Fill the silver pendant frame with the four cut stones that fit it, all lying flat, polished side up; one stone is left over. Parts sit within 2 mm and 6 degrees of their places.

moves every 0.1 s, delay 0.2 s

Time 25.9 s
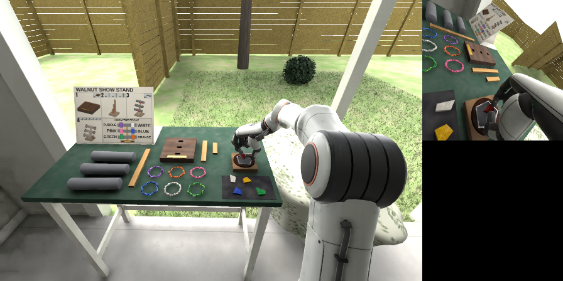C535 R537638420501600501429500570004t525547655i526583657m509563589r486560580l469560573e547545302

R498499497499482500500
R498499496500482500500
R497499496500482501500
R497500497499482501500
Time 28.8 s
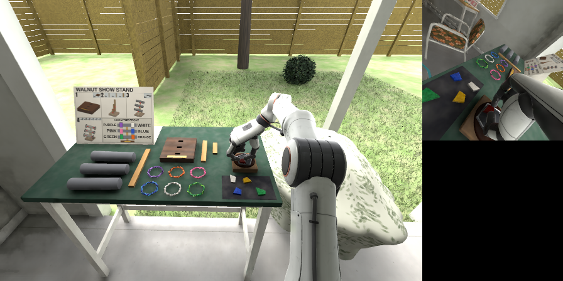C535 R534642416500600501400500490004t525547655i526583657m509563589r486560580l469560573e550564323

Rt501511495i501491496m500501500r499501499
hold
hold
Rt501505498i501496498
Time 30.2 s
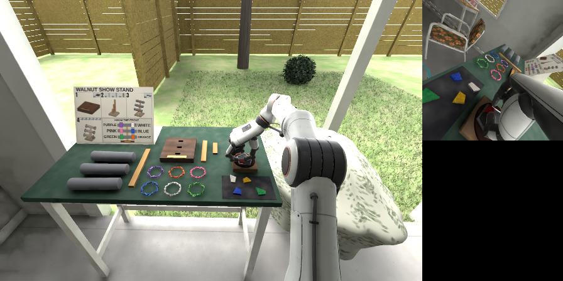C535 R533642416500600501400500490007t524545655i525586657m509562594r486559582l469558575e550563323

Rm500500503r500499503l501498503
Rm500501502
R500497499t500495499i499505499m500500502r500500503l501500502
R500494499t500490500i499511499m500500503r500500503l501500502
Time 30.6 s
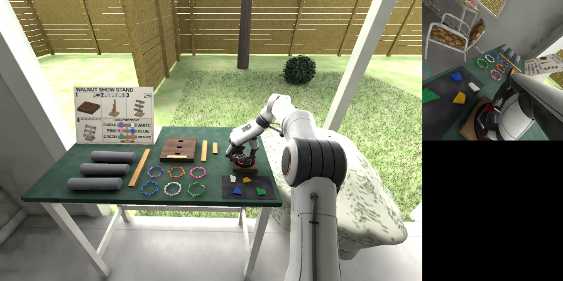C535 R533642416500600501400500490007t524545655i525587657m509561600r486558587l469555579e550563323

R501492496503501500500m500500503l501500503
R502491492508503499500t499495500m500501503r500500503
R505492485513504499500r500500503l500500502
R508495478516504500500r500500503l500500502
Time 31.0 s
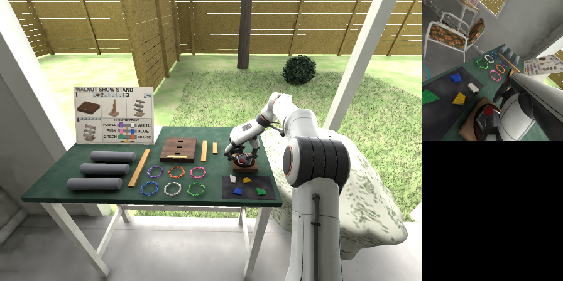C535 R534639414501600509400502493022t524536655i524598656m509562605r486558590l470555583e549558318

R511498472517503500500r500499502
R512499467518503500500r500499502
R513500465516504500500
R514501464510504500500
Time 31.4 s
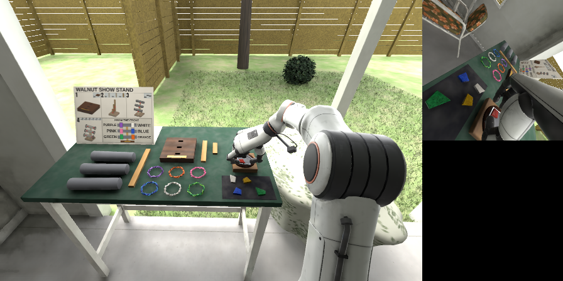C535 R538639405502595531400503499023t523536655i524598656m509562605r486558593l470555584e548542296

R514502467500504501500
R514503470489504502500
R514505472482504503500
R514507475479504503500
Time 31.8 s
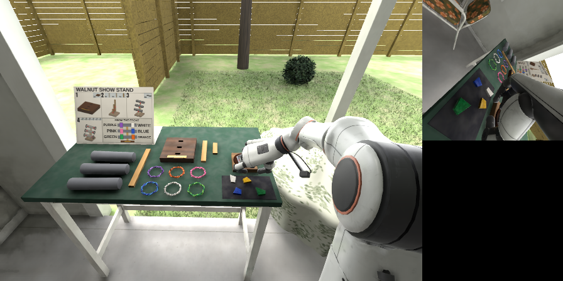C535 R544639392503594535400501505023t523536655i524598656m509562605r486557594l470555584e547537282

R512507478480504502500
R509506484482503501500
R505504491485502501500
R502502496491501500500
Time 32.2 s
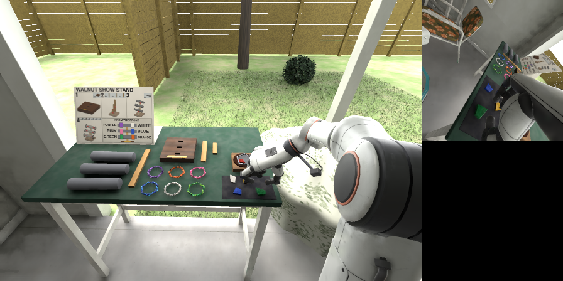C535 R548643381501600509401500511023t523536655i524598656m509562605r486557594l470555584e550539287

hold
R500499499
hold
hold
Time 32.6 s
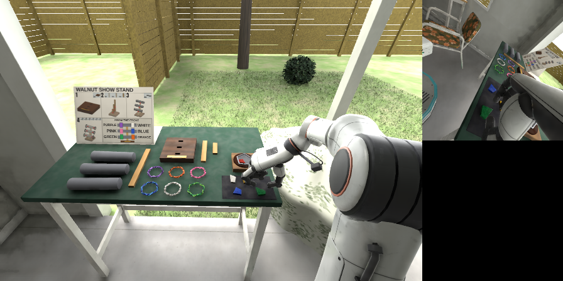C535 R549643379501600501401501512023t523536655i524598656m509562605r486557594l470555584e551540290

R500503497
R500507495
R501511494
R501511494500500501500
R501510495
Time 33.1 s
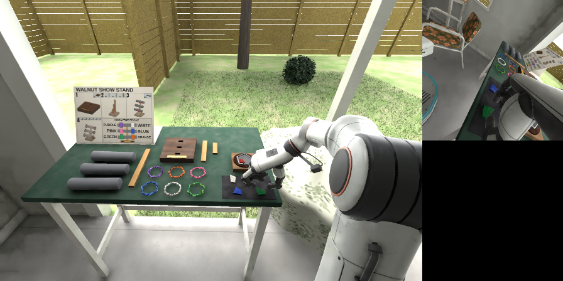C535 R549646378501600501401501512023t523536655i524598656m509562605r486557594l470555584e551540290

R500507498
R500503499
hold
hold
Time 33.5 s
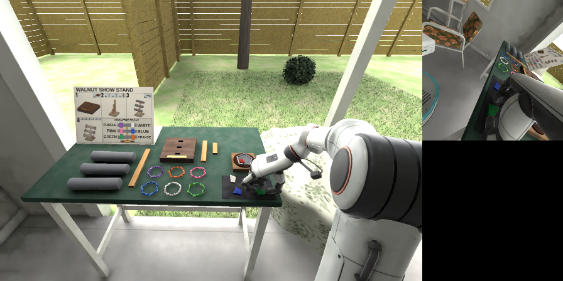C535 R549650377500600501401500512023t523536655i524598656m509562605r486557594l470555584e551541291

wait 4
Rt501505500i500496501
hold
Ri500495500
Ri500495500
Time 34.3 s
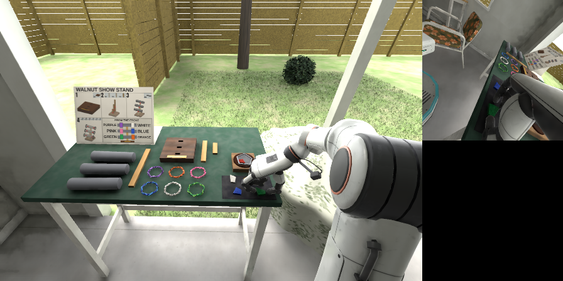C535 R549650377500600501401500512019t524538655i524596657m509562605r486557594l470555584e551541291

Rt500501500i500495500
Rt500501500i501495500
Rt500503500i501494500
Rt500499499i500499499
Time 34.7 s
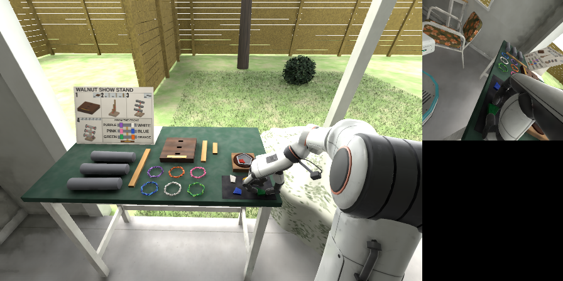C535 R549650377500600501401500512014t524541655i524590657m509562605r486557594l470555584e551541291

Rt500503498i500496498m500500498r500500498l500501499
Rt501507497i501493496m500499495r500500496l501501496
Rt501509497i501492496r500500496
Rm500500495r500500496l501501496
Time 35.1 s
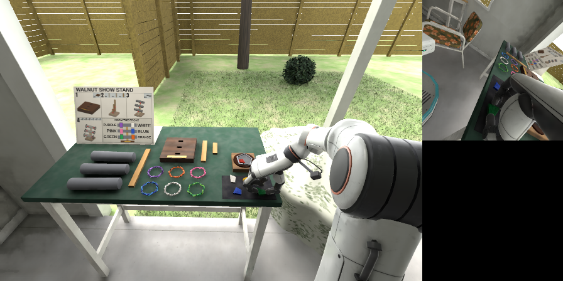C535 R549650377500600501401500512014t524540655i525589657m509562603r486557592l470556583e551541291

Rt501510496i502490496m500500495r500500496l501501496
Rr500500496
Rm500500496r500501496l500501497
Rm500500496r499501496l500501497
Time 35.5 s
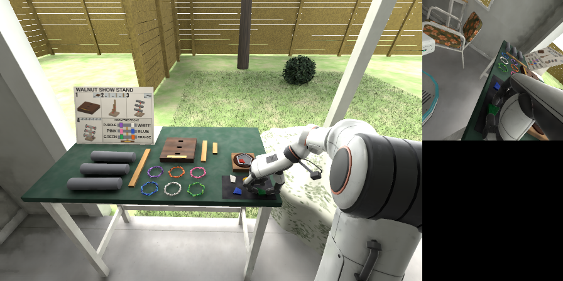C535 R549650377500600501401500512013t524541655i525589657m509562597r486557587l470557578e551541291

hold
R500496499m500501496r499501496l500501497
R500490500500501500500
R500481500500504500500
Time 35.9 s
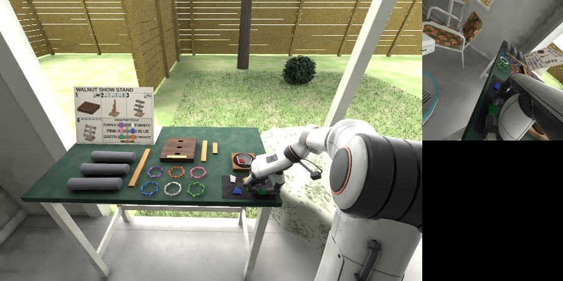C535 R549650377500600501401500512013t524541655i525589657m509562593r486558583l470558575e551540291

R500475501500509500500m500501498r500502498l500501499
R499475504500514500500
R498478508500517500500
R497486513500518500500
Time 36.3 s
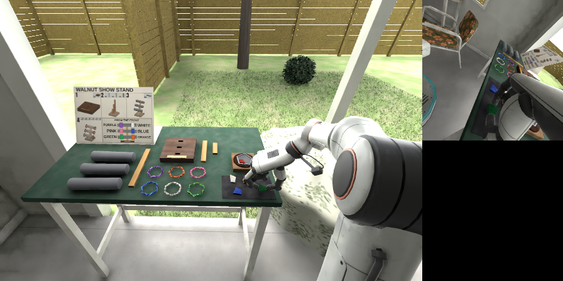C535 R549642378500600501402500521014t524541655i525589657m509563590r486560580l469559573e549538285

R496494516500518500500
R496499518501518500500
R495500518501518500500
R495500518501518500500
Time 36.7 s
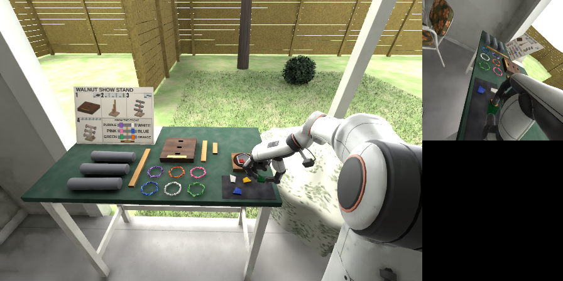C535 R548637384500600500412500547014t524541655i525589657m509564589r486560580l469559572e548537282

R495499519502518499500
R496499519502518499500
R496499518502518499500
R496500518502518500500
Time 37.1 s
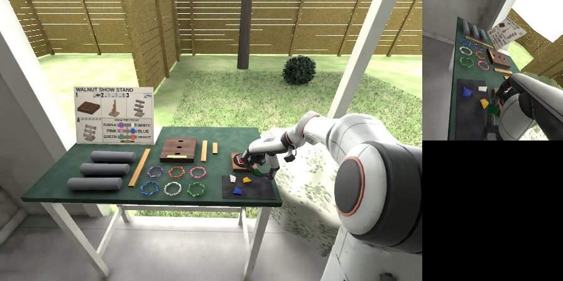C535 R546637393500600499428500569014t524541655i525589657m509564589r486560580l469559572e546537281

R495500518502518500500
R496500518501518499500
R495500518501518499500
R495500518501518499500
